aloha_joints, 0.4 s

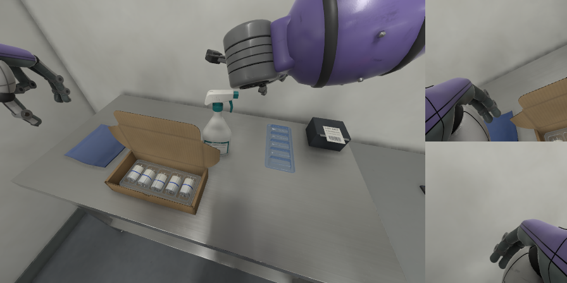R joints 146 28 -115 117 50 -105 127, 565 -151 304, 45 -25 -86, 62 -60 50, 44, tips 15 18 125, 23 76 125, 6 76 125, -10 40 66. L joints 17 98 34 126 87 -77 42, 430 321 320, 0 0 -100, -100 0 0, 59, tips 15 -9 124, 23 -83 125, 6 -84 125, -10 -40 66. Torso joints 417. Base. Head 0 47. Camera 171 0 497, 68 0 -73, 0 -100 0
[0.305, 1.703, 0.598, 2.203, 1.513, -1.337, 0.725, 0.62, 0.015, -0.009, 0.124, 0.023, -0.083, 0.125, 0.006, -0.084, 0.125, -0.010, -0.040, 0.066, 2.543, 0.491, -2.007, 2.034, 0.873, -1.837, 2.213, 0.46, 0.015, 0.018, 0.125, 0.023, 0.076, 0.125, 0.006, 0.076, 0.125, -0.010, 0.040, 0.066, 0.417, 0.000, 0.000, 0.000, 0.001, 0.819]

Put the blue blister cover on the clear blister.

[0.307, 1.705, 0.600, 2.202, 1.515, -1.338, 0.725, 0.62, 0.015, -0.010, 0.124, 0.023, -0.084, 0.125, 0.006, -0.084, 0.125, -0.010, -0.040, 0.066, 2.520, 0.595, -1.981, 1.904, 0.916, -1.835, 2.310, 0.46, 0.015, 0.018, 0.125, 0.023, 0.077, 0.125, 0.006, 0.075, 0.125, -0.010, 0.040, 0.066, 0.416, 0.000, 0.000, 0.000, 0.002, 0.819]
